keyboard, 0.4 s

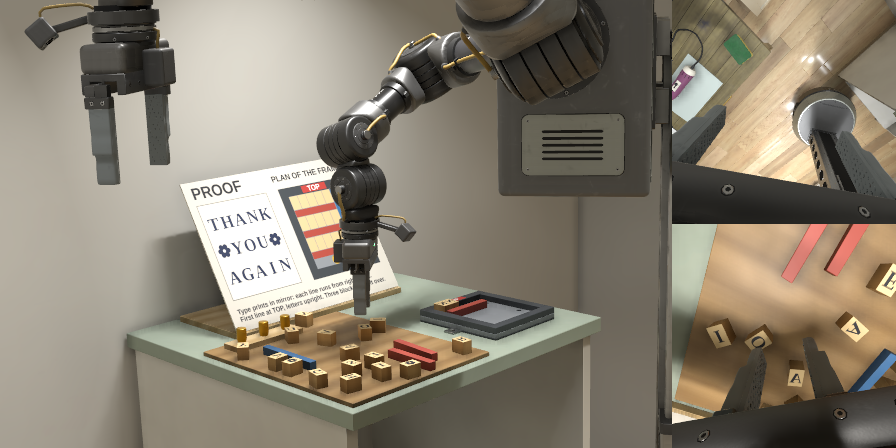R 23 539 1874, -1 100 0, -16 0 -99, 38. L -210 164 1119, 0 100 0, 26 0 97, 110. Camera 621, -1 21 98, 100 4 0

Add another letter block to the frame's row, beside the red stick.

R> a79 s60 e20
